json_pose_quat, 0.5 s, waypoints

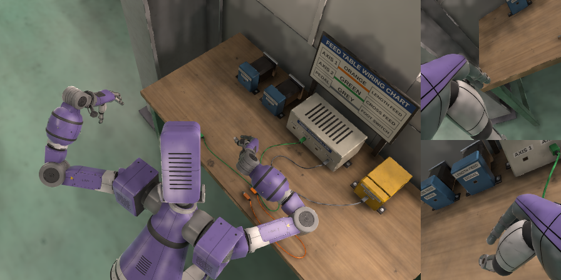R 529 39 101, 20 83 -52, 86 -40 -31, 9, tips 15 30 124, 15 64 125, 6 44 74, -10 40 66. L 248 497 222, 0 0 -100, -100 0 0, 96, tips 15 12 123, 21 -106 124, 4 -106 125, -13 -107 122. Base. Camera -223 -394 1565, 39 31 -86, 61 -79 -1
{"right": {"position": [0.529, 0.039, 0.101], "rotation": [0.370, -0.771, -0.405, -0.324], "gripper": 0.009, "thumb": [0.015, 0.030, 0.124], "index": [0.015, 0.064, 0.125], "middle": [0.006, 0.044, 0.074], "ring": [-0.010, 0.040, 0.066]}, "left": {"position": [0.248, 0.497, 0.222], "rotation": [0.000, -0.707, 0.707, 0.001], "gripper": 0.096, "thumb": [0.015, 0.012, 0.123], "index": [0.021, -0.106, 0.124], "middle": [0.004, -0.106, 0.125], "ring": [-0.013, -0.107, 0.122]}, "base": [0.000, 0.000, 0.000]}

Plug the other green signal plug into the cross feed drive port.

{"right": {"position": [0.476, 0.188, 0.050], "rotation": [0.241, -0.710, -0.598, -0.282], "gripper": 0.008, "thumb": [0.014, 0.030, 0.124], "index": [0.015, 0.065, 0.125]}, "left": {"rotation": [0.000, -0.707, 0.707, 0.000]}}
